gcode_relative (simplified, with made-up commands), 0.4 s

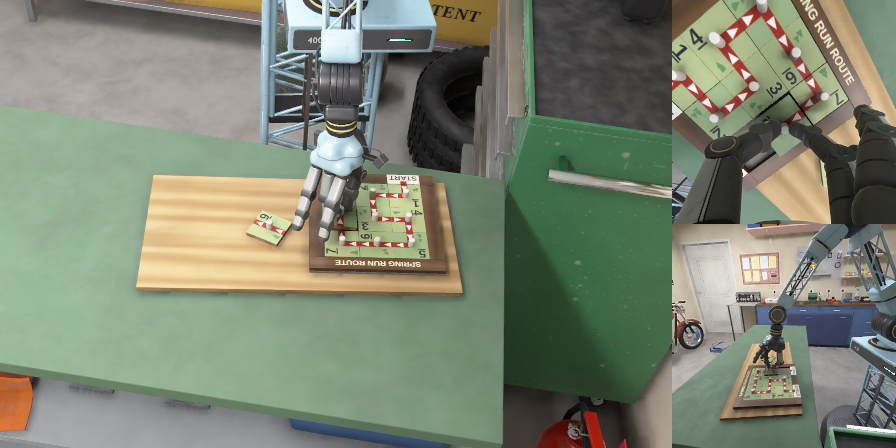R 660 -44 65, 18 6 -98, 71 -70 8, 8, tips 0 -16 176, 30 99 175, 0 16 178, -30 106 172. Base. Camera 1871 -282 1320, -67 13 -73, 11 99 7

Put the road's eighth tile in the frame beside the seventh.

G91 G1 X0.0 Y2.1 Z-6.5 A3.1 B-0.2 C0.0 S0.0
